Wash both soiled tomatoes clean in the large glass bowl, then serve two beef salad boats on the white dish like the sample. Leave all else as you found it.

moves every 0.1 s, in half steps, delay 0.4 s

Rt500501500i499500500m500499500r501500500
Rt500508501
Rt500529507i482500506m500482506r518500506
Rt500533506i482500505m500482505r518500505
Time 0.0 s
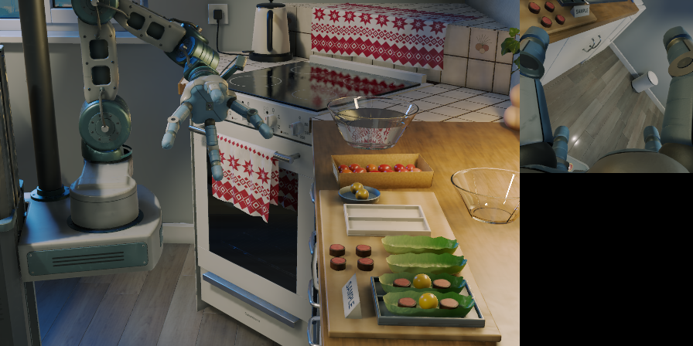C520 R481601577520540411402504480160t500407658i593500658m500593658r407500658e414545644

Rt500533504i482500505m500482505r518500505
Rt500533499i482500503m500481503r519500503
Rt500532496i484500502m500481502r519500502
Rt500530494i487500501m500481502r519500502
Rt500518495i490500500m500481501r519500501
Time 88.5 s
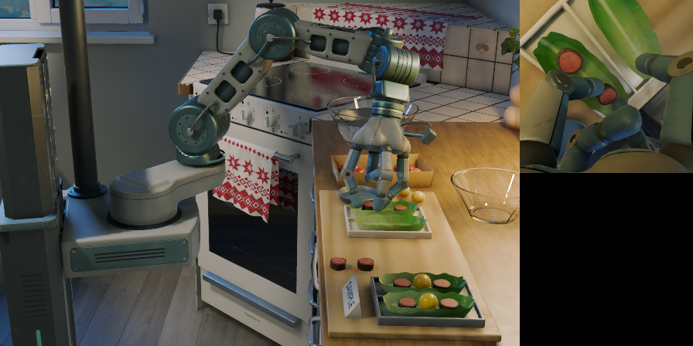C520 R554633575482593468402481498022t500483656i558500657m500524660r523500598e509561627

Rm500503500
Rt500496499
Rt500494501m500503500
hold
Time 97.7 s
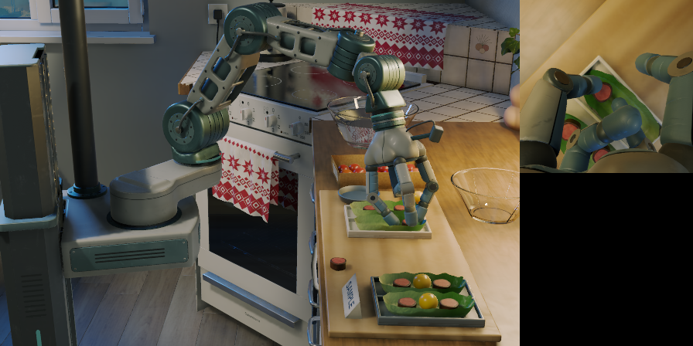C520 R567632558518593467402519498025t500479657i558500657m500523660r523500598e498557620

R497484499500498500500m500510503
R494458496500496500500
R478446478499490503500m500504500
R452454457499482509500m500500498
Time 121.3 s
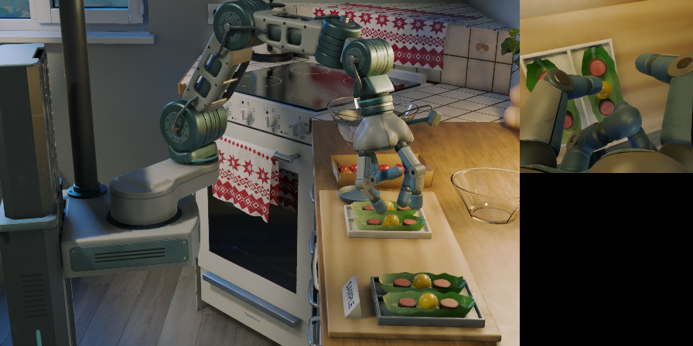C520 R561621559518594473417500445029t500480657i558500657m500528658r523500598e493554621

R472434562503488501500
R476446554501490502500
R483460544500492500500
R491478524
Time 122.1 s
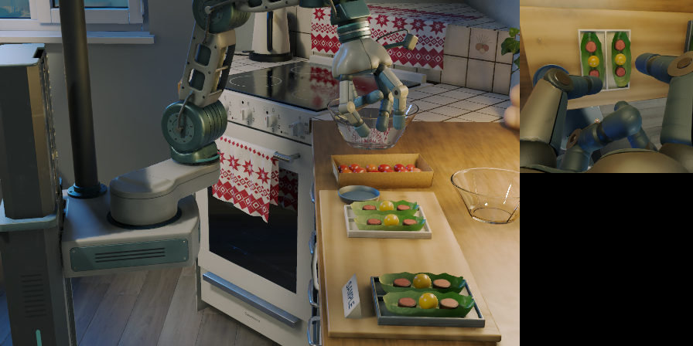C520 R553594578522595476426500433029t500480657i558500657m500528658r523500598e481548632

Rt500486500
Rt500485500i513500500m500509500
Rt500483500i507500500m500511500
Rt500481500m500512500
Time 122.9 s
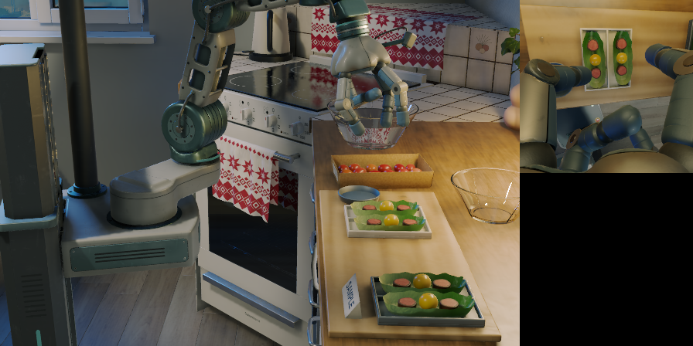C520 R553594578522595476426500433066t500456658i572500658m500541657r523500598e481548631

hold
hold
hold
hold
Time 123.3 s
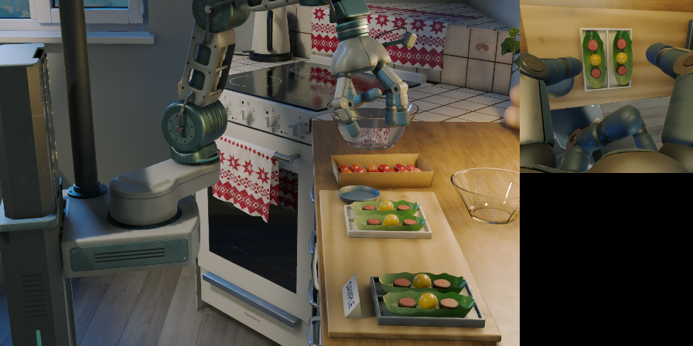C520 R553594578522595476426500433083t500448657i572500658m500550657r523500598e481548631

hold
hold
hold
hold
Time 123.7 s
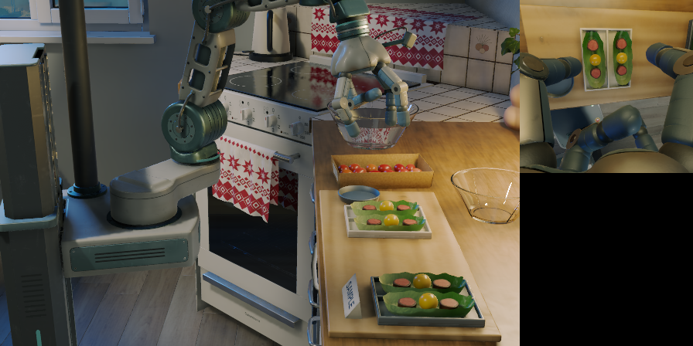C520 R553594578522595476426500433084t500448657i572500658m500551657r523500598e481548631

hold
hold
hold
hold
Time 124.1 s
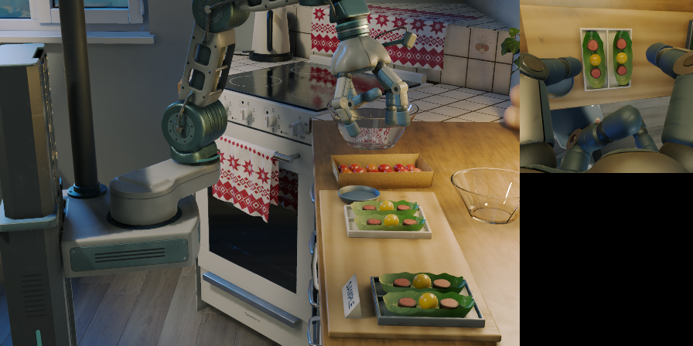C520 R553594578522595476426500433084t500448657i572500658m500551657r523500598e481548631

hold
hold
hold
hold
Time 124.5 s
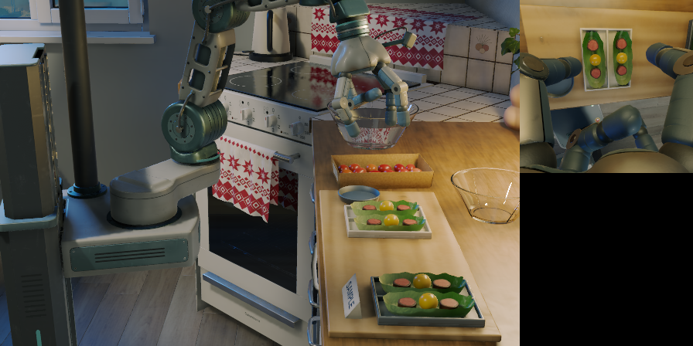C520 R553594578522595476426500433084t500448657i572500658m500551657r523500598e481548631

done
